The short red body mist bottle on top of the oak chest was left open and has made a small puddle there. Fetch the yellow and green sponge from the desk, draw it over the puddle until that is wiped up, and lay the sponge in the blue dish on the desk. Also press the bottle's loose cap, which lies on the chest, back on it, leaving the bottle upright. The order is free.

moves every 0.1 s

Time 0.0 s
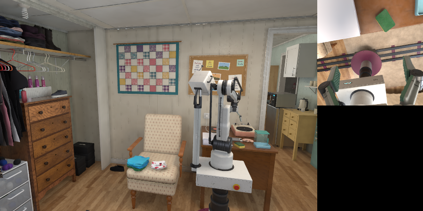C510 R681618694500600500597500477126e618527587

R500500500500500500488
R501503501501502499500
R503507502502506498500
R505514504505511496500
R508520505507515494500
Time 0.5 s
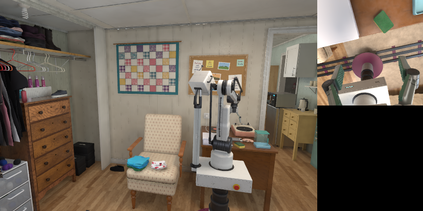C510 R682621695503600503595498470114e618527587

R509525507508519493500
R510527507509520492500
R511527508509521492500
R511527507509521492500
R511527508509521492500
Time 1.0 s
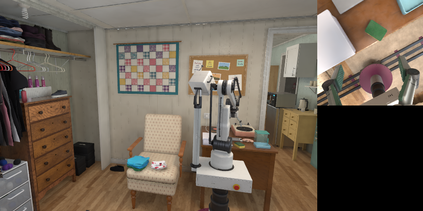C510 R686632698516598513582494443114e618527587

R511527508509521492500
R510527507509521492500
R511528506509521492500
R511531507509521491500
R511536508509521491500
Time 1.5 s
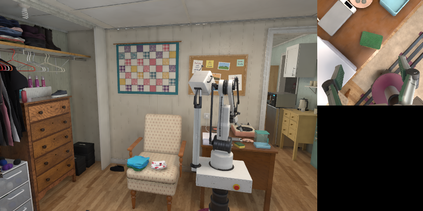C510 R691644701532593518560494420114e621527591

R511543508509521492500
R512548508509520492500
R511546507508517494500
R509539505506514495500
R505526503504509497500
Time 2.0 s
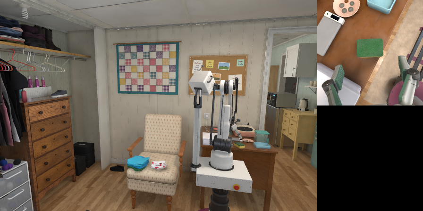C510 R695662704545587518538500407114e629528608

R502514501
hold
R500501500
hold
hold
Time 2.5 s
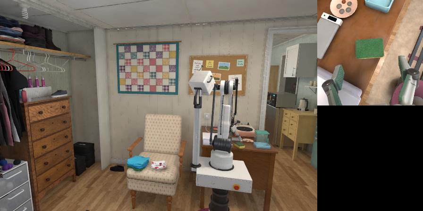C510 R696664704547587518536500407114e631529613

R508508503
R517516507
R527527511
R531533513500501500500
R527538511
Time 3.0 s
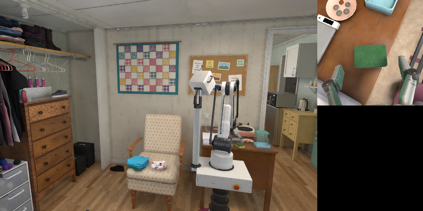C510 R704673708547586518535500406114e637532623

R520539508
R512535504
R507528502
R503518501
hold
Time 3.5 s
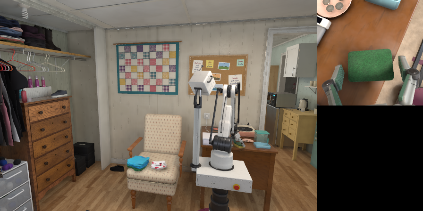C510 R708685710547586518535500406114e646538637

hold
hold
hold
R500500500499500500470
hold
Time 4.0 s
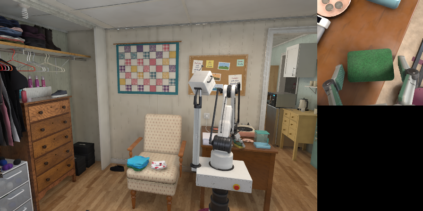C510 R708686710547587517535500406108e646539638

hold
hold
hold
hold
R501494500
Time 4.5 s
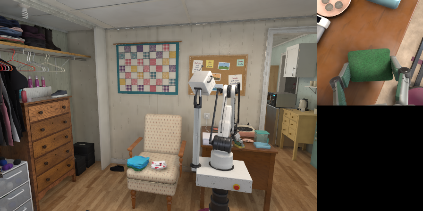C510 R708685710547587517535500406085e646539638

R501482500
R500465500
R500449500
R498438500501499500500
R497432502501498499500
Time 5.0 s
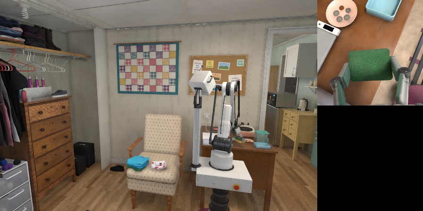C510 R708668710546587517535500406085e639533625

R491430504502495499500
R484431509503492498500
R476434514504487498500
R468439519505483497500
R462445522506479497500
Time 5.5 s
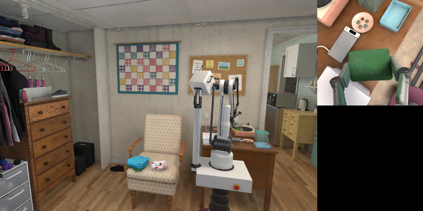C510 R700641715545585527549502413085e626527602

R458449524507477497500
R456451525508476497500
R455451525508476497500
R455451525508476497500
R455452525507476498500
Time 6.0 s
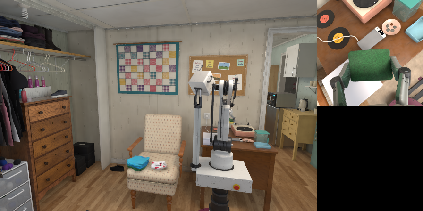C510 R682620724535580549575507434085e619527584

R455452526507476498500
R455452526507476498500
R454452525508476497500
R454452525508476497500
R454451525508476497500
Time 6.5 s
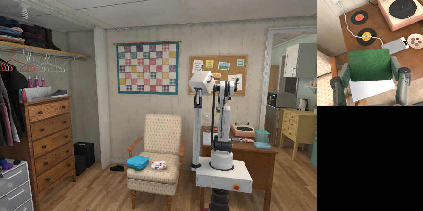C510 R663600734519574565593509463085e617529574

R454451525508476498500
R455451525507476498500
R454451524507476498500
R454451525507476498500
R454452525508476498500
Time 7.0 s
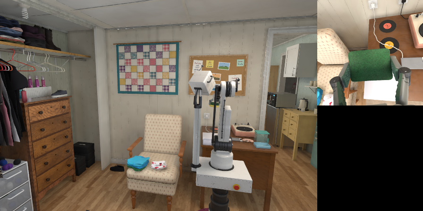C510 R645580744498567574600507496085e618529573

R454452525508475498500
R454452524508475498500
R455452524508476498500
R456453523507477498500
R461459520506480498500
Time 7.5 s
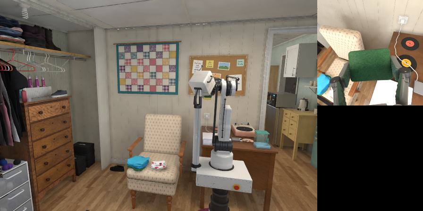C510 R626561753475561575595502530085e620528579

R469467516505484499500
R478478511504489500500
hold
R495496503502497500500
R499499501
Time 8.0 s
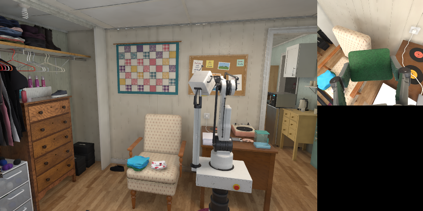C510 R619554757466558574591500541085e621527584

hold
hold
R500499500
R500495500e500495501
R500487500e500488501
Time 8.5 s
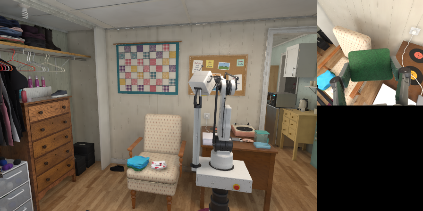C510 R619553757466558574591500542085e621527584

R500478500e500480501
R500471500e500475501
R500468500e500473501
R500470500e500473501
R500473500e500473501
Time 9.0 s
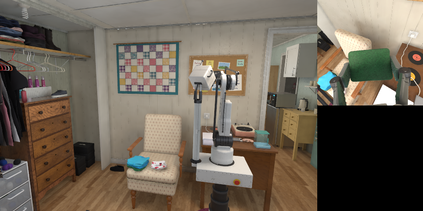C510 R619541757466558574591500542085e621518584

R500474500e500473500
R500476500e500473500
R500483500e500477500
hold
hold
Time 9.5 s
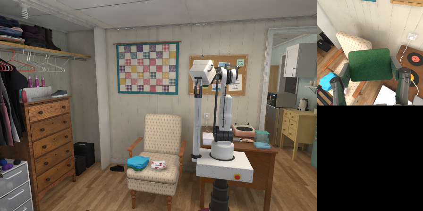C510 R619534757466558574591500542085e621508584

hold
hold
hold
B500502501
B500505503
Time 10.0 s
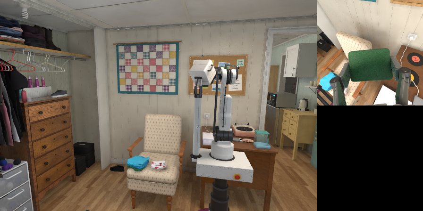C510 R619534757466558574591500542085e621507584

B500509506
B500513508
B500517510
B500521512
B500525515
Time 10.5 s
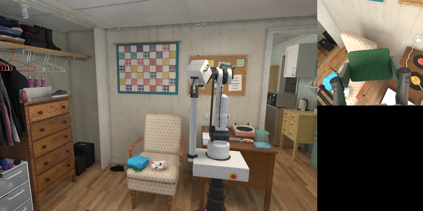C510 R605534759464558573589500545085e614507586

B501529517
B502533520
B502537522
B502540524
B503544525
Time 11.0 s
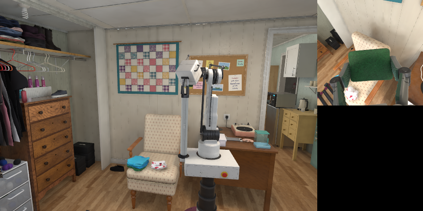C510 R574534761458558570586500551085e597507590

B505547527
B507551529
B508554531
B509557532
B510560534
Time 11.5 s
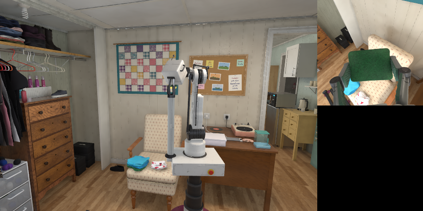C510 R529534765451558565580500560085e571507596

B513563535
B516565536
B518567537
B519569539
B522570540
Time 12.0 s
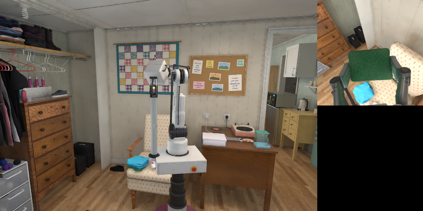C510 R472534765443558558571500571085e537507604

R500500500 B525571541
B528572541
B530572542
B532572542
B535572542
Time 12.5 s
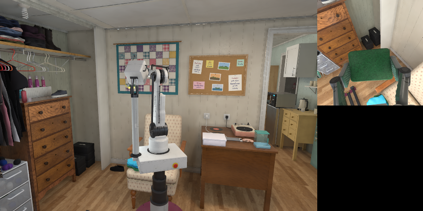C510 R410533763435558549560500580085e499507612

B538571542
B540570542
B541568542
B543566542
B544564542
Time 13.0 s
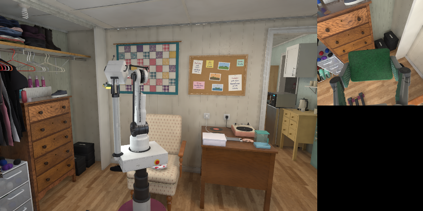C510 R348534759428558539547500588085e459507622

B545561541
B546558541
B547556540
B547553539
B547550537
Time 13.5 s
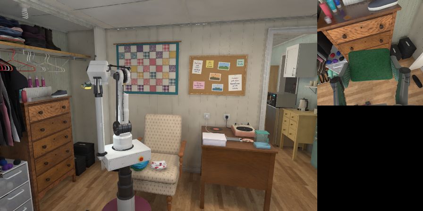C510 R293534750423558528534499594085e422507631

B546546536
B545543535
B544540534
B543537532
B542534530
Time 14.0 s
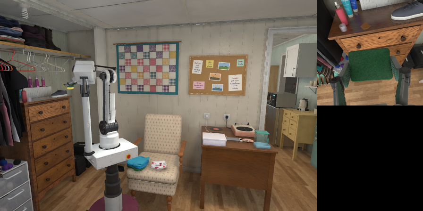C510 R250534741420558518522500598085e391507638

B539531529
B537528527
B534524525
B532522523
B529520521
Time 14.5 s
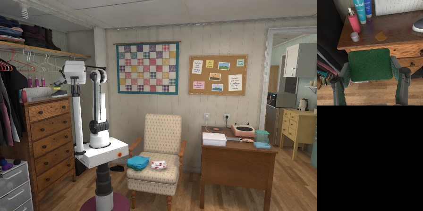C510 R219534733419558511513500599085e368507643

B527517519
B524514517
B520512515
B517510512
B514508510
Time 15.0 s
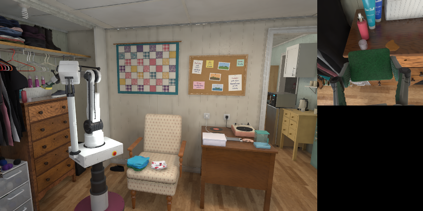C510 R202534728419558506508500600085e355507646

B511506507
B507504505
B504502503
hold
hold
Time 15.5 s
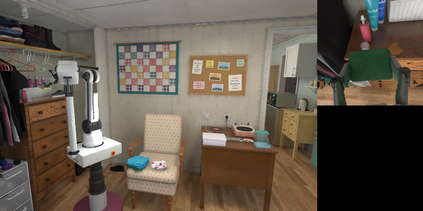C510 R198534727418558505506500600085e351507647

hold
hold
hold
R496505509499502498500
R491510520499503496500
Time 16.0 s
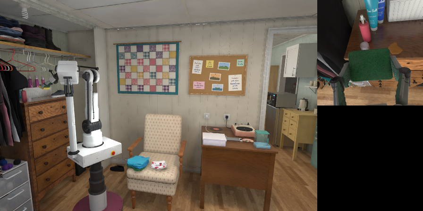C510 R198534728419558506507500600085e351507648

R485517535498506492500
R480522545498507490500
R478526551497509488500
R476528555497510488500
R476528556497510488500
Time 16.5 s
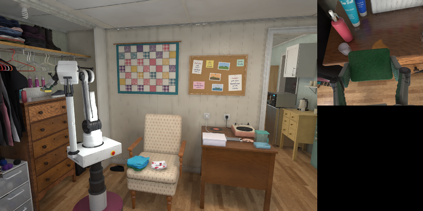C510 R189544747429570511518502598085e336507659

R476528557498510488500
R476528557497510487500
R476528557497510487500
R476528556497510487500
R476529554498510488500
